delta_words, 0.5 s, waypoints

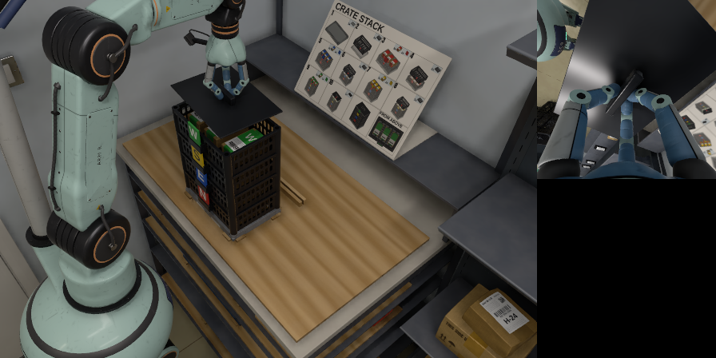R -102 696 975, -4 100 -3, 78 5 62, 8, tips 0 -19 147, 4 6 145, -9 6 143. Base. Camera 1091, 0 71 70, 100 0 0

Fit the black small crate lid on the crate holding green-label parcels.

R down 28 near 1 tipaway 0 close 8t500515493i492485491m505493497
